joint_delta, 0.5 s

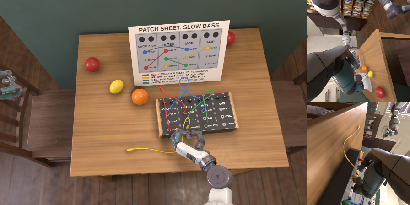R joints -2 64 26 107 130 -42 -147, 628 -520 90, 91 6 -41, -7 100 -1, 12, tips 24 35 133, 26 80 135, 8 54 93. L joints 102 68 -68 118 127 -51 -113, 647 152 250, 58 -50 -64, 65 76 0, 12, tips 24 -35 133, 26 -81 135, 9 -55 93. Torso joints 370. Base. Camera 332 -433 1154, 34 7 -94, 19 -98 0

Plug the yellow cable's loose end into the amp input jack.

R402479659565477461576501t500499500i500501500m500500500 L502500501501499499503500t500500500i500500500m500500500 T498 B500500500
